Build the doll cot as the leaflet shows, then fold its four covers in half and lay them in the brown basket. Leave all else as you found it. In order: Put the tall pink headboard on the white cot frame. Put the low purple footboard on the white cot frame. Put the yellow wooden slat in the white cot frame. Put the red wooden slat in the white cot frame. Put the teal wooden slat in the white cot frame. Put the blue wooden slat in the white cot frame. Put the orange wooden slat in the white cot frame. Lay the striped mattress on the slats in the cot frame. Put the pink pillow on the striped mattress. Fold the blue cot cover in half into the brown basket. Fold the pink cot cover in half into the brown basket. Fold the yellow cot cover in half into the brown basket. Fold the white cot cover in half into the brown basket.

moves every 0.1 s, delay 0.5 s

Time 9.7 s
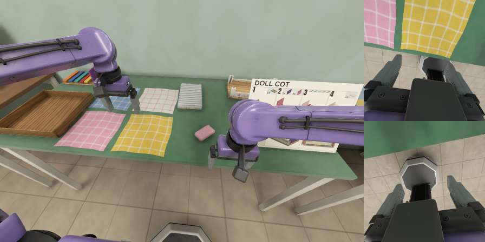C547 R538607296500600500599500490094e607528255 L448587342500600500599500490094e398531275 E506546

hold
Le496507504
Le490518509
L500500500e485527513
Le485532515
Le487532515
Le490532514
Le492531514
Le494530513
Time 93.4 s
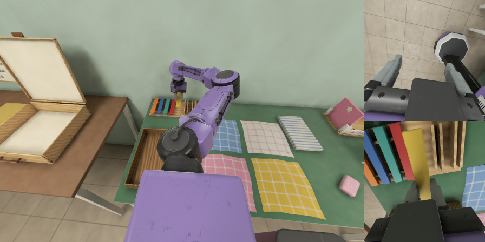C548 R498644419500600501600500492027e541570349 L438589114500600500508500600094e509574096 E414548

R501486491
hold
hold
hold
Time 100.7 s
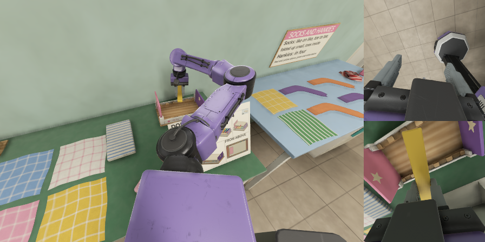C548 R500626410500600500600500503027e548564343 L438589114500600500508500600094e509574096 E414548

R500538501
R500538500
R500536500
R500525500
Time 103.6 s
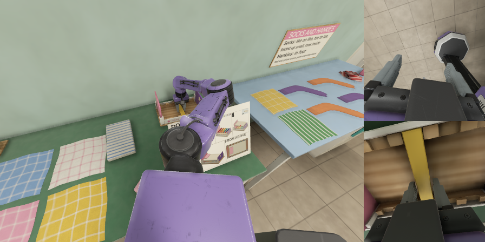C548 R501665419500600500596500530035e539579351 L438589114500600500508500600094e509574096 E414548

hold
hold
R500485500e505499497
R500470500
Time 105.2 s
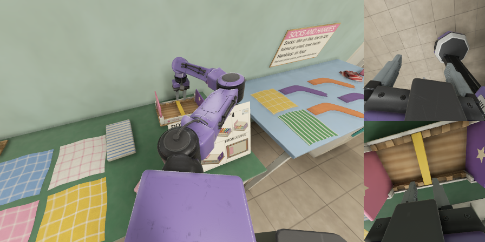C548 R501639418500600501597500525035e546570346 L438589114500600500508500600094e509574095 E414548

hold
hold
hold
hold
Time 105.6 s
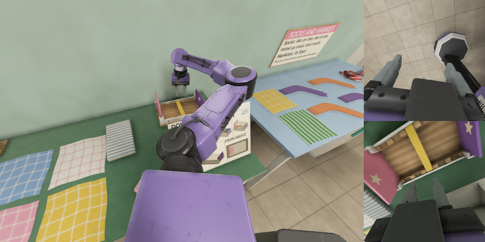C548 R501624410500600501600500499035e550562341 L438589114500600500508500600094e509574096 E414548

B500500504
B500500515
B500500531
R498500500 L501500499 B500500547
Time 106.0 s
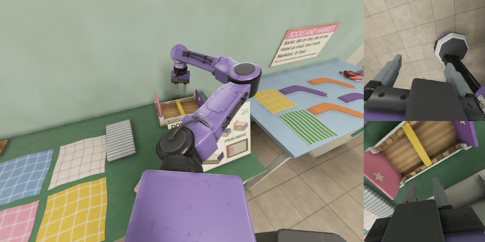C548 R501621408500600500600500493035e550559340 L438589114500600500508500600094e509574096 E414548

B500500559
B500500566
R499500500 B500500570
R499500500 B500500569
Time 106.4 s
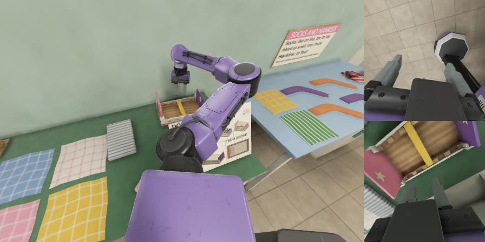C548 R501621408500600500600500493035e549559340 L438589114500600500508500600094e510574096 E414548

B500500565
B500500555
B500500543
R501500500 B500500527
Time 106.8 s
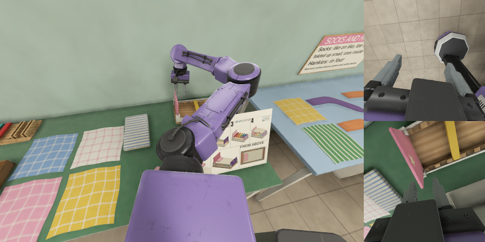C548 R501621408500600500600500493035e550559340 L438589114500600500508500600094e510574096 E414548

R502500500 B500500512
R503500500 L499500501 B503500502
B508500499
B514500499
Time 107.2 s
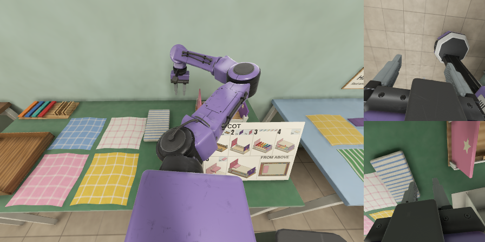C548 R500621408500600500600500493035e548559341 L438589114500600500508500600094e512574096 E414548

B519500499
B525500500
B531500500
B536500500
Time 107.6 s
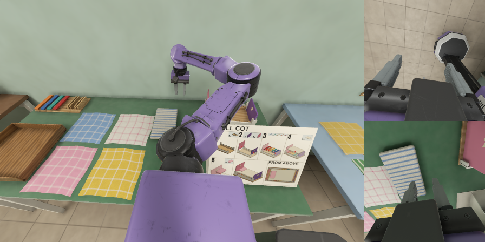C548 R501621408500600500600500493035e549559340 L438589114500600500508500600094e509574096 E414548

B540500500
B545500500
L499500500 B550500500
B555500500
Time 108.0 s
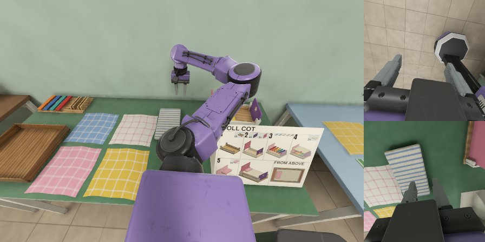C548 R501621408500600500600500493035e550559340 L438589114500600500508500600094e509574096 E414548

B558500500
B561500500
B565500500
B568500500
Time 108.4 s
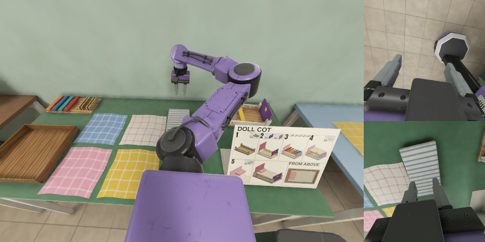C548 R501621408500600500600500493035e550559340 L438589114500600500508500600094e509574096 E414548

B570500500
B572500500
B573500500
B574500500
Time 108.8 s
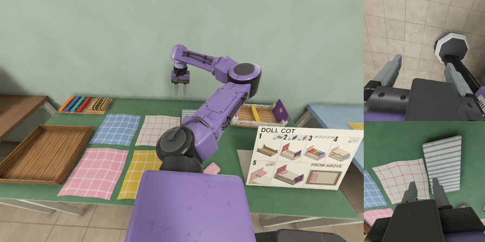C548 R501621408500600500600500493035e550559340 L438589114500600500508500600094e509574096 E414548

B575500500
B576500500
B575500500
B574500500
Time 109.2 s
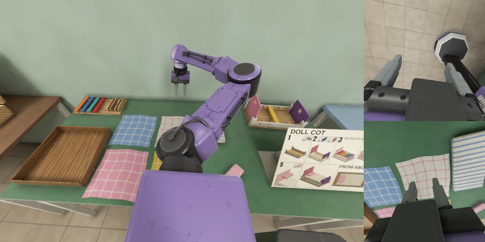C548 R501621408500600500600500493035e546559340 L438589114500600500508500600094e505574096 E414548

B573500500
B572500500
B570500500
B567500500
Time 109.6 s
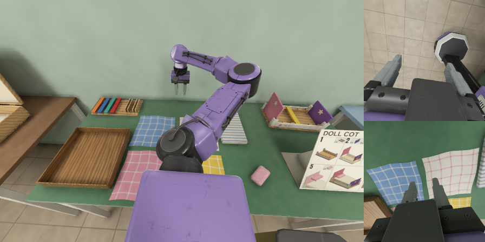C548 R501621408500600500600500493035e550559340 L438589114500600500508500600094e509574096 E414548

B564500500
B561500500
B557500500
B553500500
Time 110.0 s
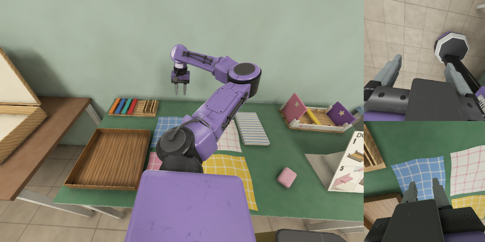C548 R501621408500600500600500493035e550559340 L438589114500600500508500600094e509574096 E414548

B549500500
B545500500
B540500500
B535500500
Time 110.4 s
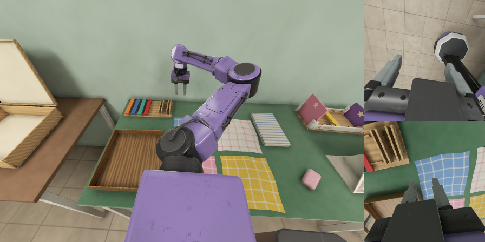C548 R501621408500600500600500493035e550559340 L438589114500600500508500600094e510574096 E414548

B530500501
B524500501
B518500500
B513500500
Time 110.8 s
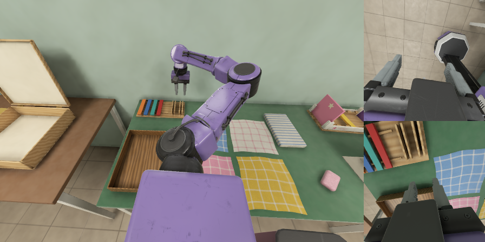C548 R501621408500600500600500493035e550559340 L438589114500600500508500600094e510574096 E414548

B507500500
hold
hold
R496513506500500504500
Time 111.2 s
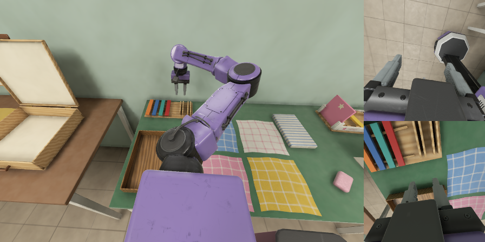C548 R501621408500600500600500493035e551559340 L438589114500600500508500600094e510574096 E414548

R489526513500500507500
R483537518501499509500
R482540520501499510500
R483540520501499511500
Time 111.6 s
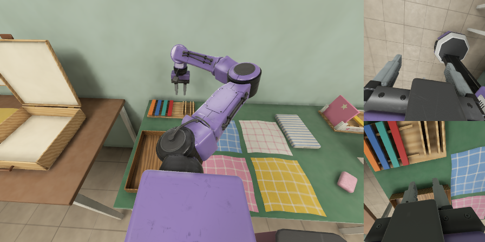C548 R501621408500600500600500493035e551559340 L438589114500600500508500600094e510574096 E414548

R484539520501500511500e490529512
R484538519501500511500
R483539519502500510500
R483539520502500510500
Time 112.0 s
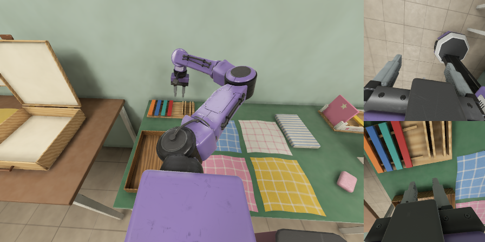C548 R498628411494600500600506493035e549564343 L438589114500600500508500600094e509574096 E414548

R484538519502500510500
R487534514
R489529507501500504500
R491526503
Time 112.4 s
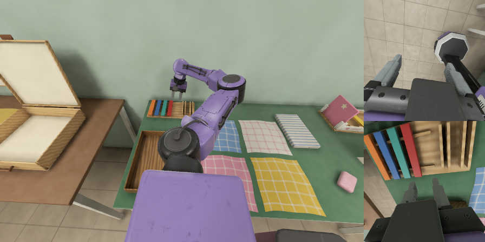C548 R492642418481598500598519494035e545573347 L438589114500600500508500600094e509574096 E414548

R492523500
R495516500
hold
hold
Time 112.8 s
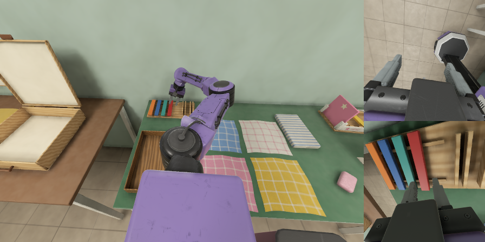C548 R487655424470596501595530495035e539581351 L438589114500600500508500600094e509574095 E414548

hold
hold
R498501500e499505501
R496503500
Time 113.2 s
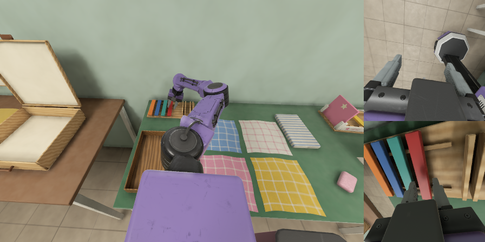C548 R484663425469595502595531495035e536583353 L438589114500600500508500600094e509574096 E414548

R495506500
R495508500
R496510500
R496511500
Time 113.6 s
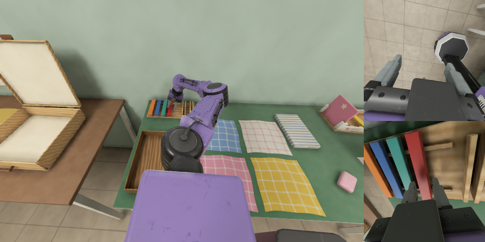C548 R484664425469595502595531495035e536584353 L438589114500600500508500600094e509574096 E414548

R497510501
R497508501
R499505500
hold
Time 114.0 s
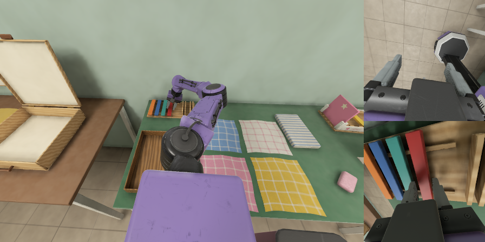C548 R482666425469595502595531495035e535585353 L438589114500600500508500600094e509573096 E414548

hold
R500500500
hold
hold
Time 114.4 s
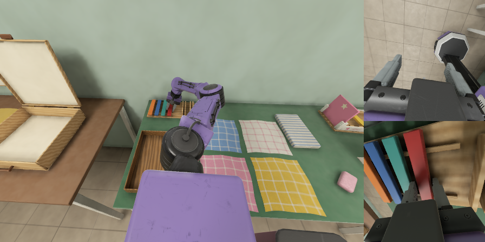C548 R481669425469595502595531495035e533586354 L438589114500600500508500600094e509573096 E414548

hold
R500500500500500500497
hold
R500500500500500500497
hold
R500500500500500500497
hold
R500500500500500500497
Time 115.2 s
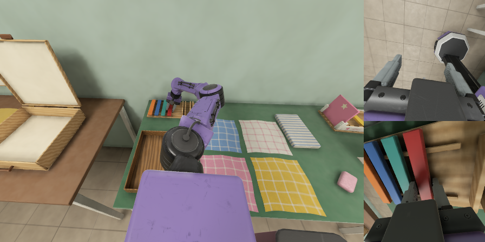C548 R481669425469595502595531495032e533586354 L438589114500600500508500600094e509573096 E414548

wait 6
R499493500
R499486500
R500480500
R500478500
R501478500
R500477499
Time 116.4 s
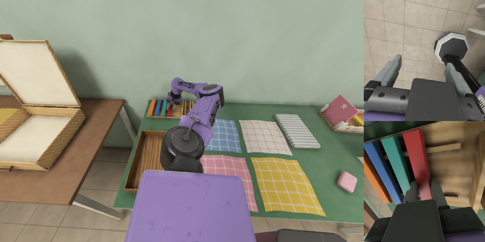C548 R481669425469595502595531495029e533586354 L438589114500600500508500600094e509573096 E414548

R504471493
R509464487e524490486
R513459482
R514457480
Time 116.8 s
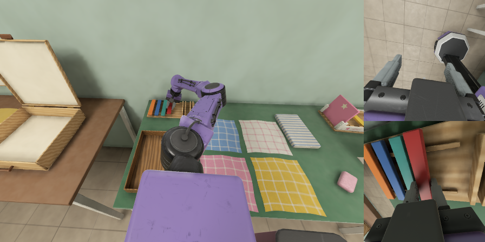C548 R481665425469595502595531495029e534584353 L438589114500600500508500600094e509573096 E414548

R513456480
R513456480499501500500
R513457480
R513457480e519485482
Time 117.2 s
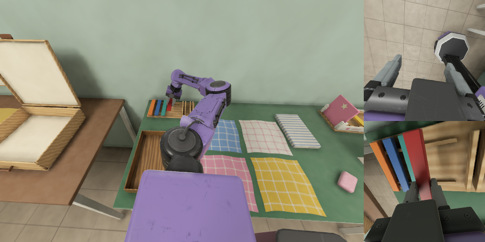C548 R482654423469595502595531495029e539581351 L438588114500600500508500600094e509573095 E414548

R513457480
R513459481
R509471486
hold
